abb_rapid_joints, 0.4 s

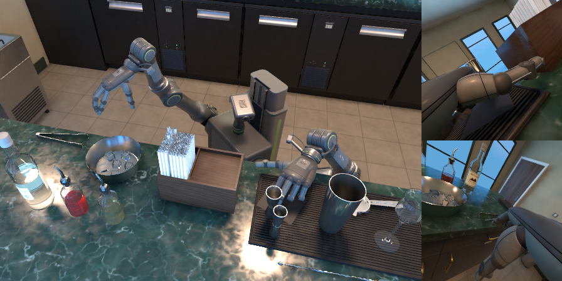R joints 137 19 27 17 -110 21, 636 -38 1169, 23 10 -97, 97 2 24, 114, tips 18 -13 147, 25 124 148, 5 125 149, -15 125 145, -33 123 122. L joints 54 134 88 104 -78 24, 344 602 1108, 53 19 -82, -78 -28 -57, 37, tips 135 -34 76, 25 -89 150, 4 -89 149, -12 -48 80, -25 -46 72. Torso joints 180. Camera 843 995 1958, -38 -61 -70, -85 53 0
T_ROB_R: MoveAbsJ [137.1,18.6,26.8,17.4,-109.9,21.1], vmax, fine, tool0;
T_ROB_R: g_MoveTo 114.2;
T_ROB_R: Set_thumb [17.8,-12.7,147.0];
T_ROB_R: Set_index [25.1,124.1,148.4];
T_ROB_R: Set_middle [4.7,124.6,149.1];
T_ROB_R: Set_ring [-14.9,125.1,144.7];
T_ROB_R: Set_little [-33.4,123.0,122.4];
T_ROB_L: MoveAbsJ [53.6,133.8,88.3,104.3,-78.1,24.2], vmax, fine, tool0;
T_ROB_L: g_MoveTo 36.8;
T_ROB_L: Set_thumb [135.3,-34.3,75.9];
T_ROB_L: Set_index [25.4,-89.0,149.5];
T_ROB_L: Set_middle [4.4,-88.9,149.2];
T_ROB_L: Set_ring [-12.1,-47.8,79.6];
T_ROB_L: Set_little [-25.1,-46.0,71.7];
Set_torso [180.5];

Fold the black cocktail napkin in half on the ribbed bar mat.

T_ROB_L: MoveAbsJ [51.0,134.0,87.7,104.6,-75.6,24.2], vmax, fine, tool0;
T_ROB_L: g_MoveTo 37.0;
T_ROB_L: Set_thumb [134.6,-34.4,76.4];
T_ROB_L: Set_index [25.4,-89.4,149.7];
T_ROB_L: Set_middle [5.4,-88.8,149.2];
T_ROB_L: Set_ring [-12.1,-47.4,80.2];
T_ROB_L: Set_little [-25.1,-45.9,71.8];
